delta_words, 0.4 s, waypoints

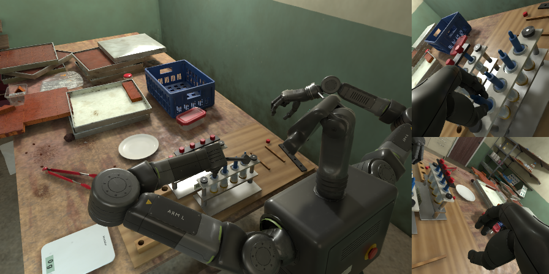R 316 615 931, -34 94 6, -93 -34 16, 37, tips 15 20 125, 23 75 126, 6 69 124, -10 40 66, -21 39 60. L 37 704 679, -1 100 8, -1 8 -100, 6, tips 14 -37 123, 23 -58 125, 6 -58 124, -10 -43 56, -22 -42 50. Base. Camera 886, 0 62 78, 100 -1 0

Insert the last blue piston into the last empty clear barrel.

R away 1 tipaway 0 open 34t501468498i492530498m501473454r500500500l500500500 L down 7 near 1 tipnear 1 close 6t504480492i498512495m500510495r500501500l500500500 B500499500
